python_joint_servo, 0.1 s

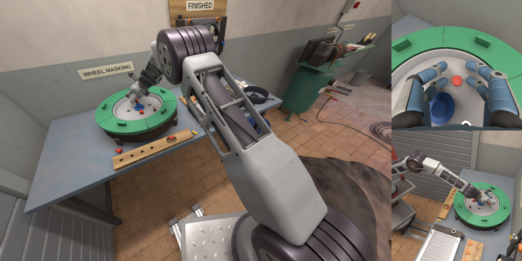R joints -26 57 64 56 28 15, 1038 474 123, 39 62 -68, 85 -53 -1, 34, tips 18 -25 147, 18 25 147, -18 27 147, -18 -27 146. Torso joints 379. Base. Camera 303 181 551, 69 -8 -72, -11 -99 0
arm.servo_j([-0.456, 1.003, 1.109, 0.974, 0.490, 0.264])
arm.gripper.move(0.034)
arm.move_thumb(0.018, -0.025, 0.147)
arm.move_index(0.018, 0.025, 0.147)
arm.move_middle(-0.018, 0.027, 0.147)
arm.move_ring(-0.018, -0.027, 0.146)
torso.move(0.379)
base.move(0.000, 0.000, 0.000)

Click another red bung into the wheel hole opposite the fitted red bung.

arm.servo_j([-0.462, 0.989, 1.087, 0.865, 0.504, 0.386])
arm.move_middle(-0.018, 0.026, 0.147)
arm.move_ring(-0.018, -0.026, 0.146)
